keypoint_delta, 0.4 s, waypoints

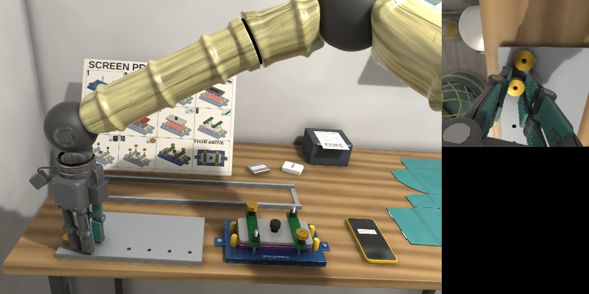R -229 496 556, 1 100 -2, 29 1 96, 21. Base. Camera 533, 3 46 89, 100 -7 0

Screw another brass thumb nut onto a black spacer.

R518452500506500507492500494 B500500500
